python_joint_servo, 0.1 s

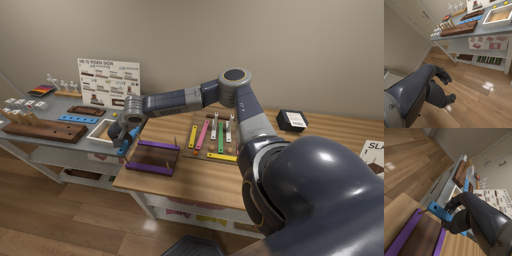R joints 26 93 -100 85 73 -46 20, 572 -28 136, 12 -11 -99, 70 71 1, 19, tips 15 30 124, 23 63 125, 6 63 125, -10 42 56, -22 41 51. L joints 87 57 -49 118 59 -102 13, 385 411 221, 0 0 -100, -99 -17 0, 32, tips 15 -23 124, 23 -70 125, 7 -70 125, -10 -40 66, -22 -39 59. Torso joints 577. Base. Head -34 46. Camera 100 -44 619, 57 -39 -72, -56 -83 0
right.servo_j([0.459, 1.621, -1.747, 1.492, 1.268, -0.811, 0.350])
right.gripper.move(0.019)
right.move_thumb(0.015, 0.030, 0.124)
right.move_index(0.023, 0.063, 0.125)
right.move_middle(0.006, 0.063, 0.125)
right.move_ring(-0.010, 0.042, 0.056)
right.move_little(-0.022, 0.041, 0.051)
left.servo_j([1.521, 0.991, -0.854, 2.055, 1.023, -1.779, 0.223])
left.gripper.move(0.032)
left.move_thumb(0.015, -0.023, 0.124)
left.move_index(0.023, -0.070, 0.125)
left.move_middle(0.007, -0.070, 0.125)
left.move_ring(-0.010, -0.040, 0.066)
left.move_little(-0.022, -0.039, 0.059)
torso.move(0.577)
base.move(0.000, 0.000, 0.000)
head.move(-0.600, 0.804)

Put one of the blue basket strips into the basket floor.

right.servo_j([0.459, 1.610, -1.755, 1.497, 1.248, -0.805, 0.363])
right.gripper.move(0.004)
right.move_thumb(0.017, 0.051, 0.117)
right.move_index(0.023, 0.054, 0.122)
right.move_middle(0.005, 0.053, 0.121)
right.move_ring(-0.010, 0.042, 0.057)
right.move_little(-0.021, 0.041, 0.052)
left.move_middle(0.006, -0.071, 0.125)
left.move_little(-0.021, -0.039, 0.058)
